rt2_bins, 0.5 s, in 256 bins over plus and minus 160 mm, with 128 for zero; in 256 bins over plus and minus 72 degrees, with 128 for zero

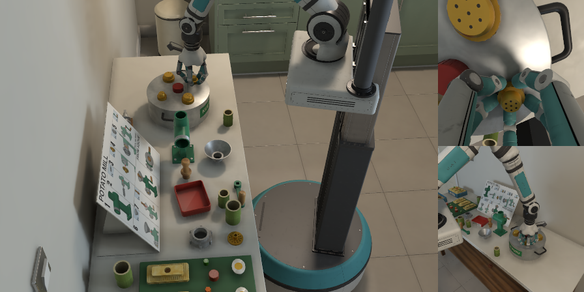R 532 -96 116, 0 0 -100, -95 -31 0, 33, tips 0 -23 147, 20 -12 146, 15 20 147, -16 19 147, -22 -9 147. Base. Camera 154 1493 1380, 12 -70 -71, -98 -18 1

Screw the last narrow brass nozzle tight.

0 100 148 164 128 128 152 173 128 119 129 138 127 129 133 135 128 124 136 128 118 126 128 128 128 128
